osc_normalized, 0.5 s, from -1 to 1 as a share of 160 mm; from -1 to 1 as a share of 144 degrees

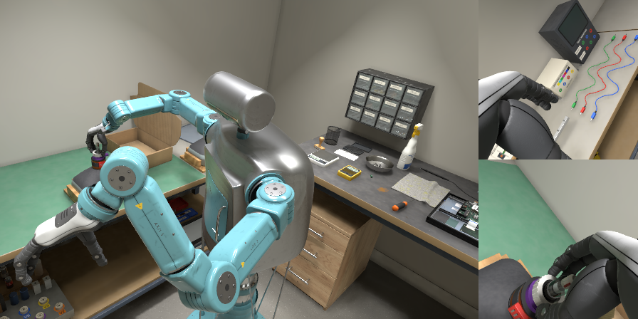R 474 -490 211, 1 1 -100, 65 -76 0, 35, tips 15 22 124, 24 73 126, 6 72 125. L 551 352 420, 0 0 -100, -100 0 0, 96, tips 15 12 123, 21 -106 124, 4 -106 125. Base. Camera 492 863 909, -39 -80 -47, -92 37 12

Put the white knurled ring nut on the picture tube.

[0.001, 0.010, -0.002, 0.001, 0.001, -0.363, 0.58, 0.000, 0.000, 0.000, 0.000, 0.000, 0.000, 0.000, 0.000, 0.000, 0.000, 0.000, 0.000, 0.000, 0.000, 0.000, -1.00, 0.000, 0.000, 0.000, 0.000, 0.000, 0.000, 0.000, 0.000, 0.000, 0.000, 0.000, 0.000]
